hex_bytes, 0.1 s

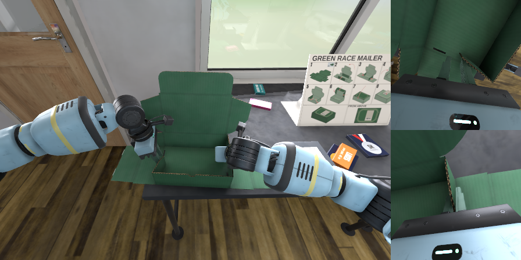R 120 489 347, 1 81 58, 100 0 -1, 3. L -129 463 316, 21 98 -1, 14 -4 -99, 23. Base. Head 0 46. Camera 508, 0 72 70, 100 0 0

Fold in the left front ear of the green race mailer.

800800800800800800FFF8458B08197FB8006C5FFF800800800800800
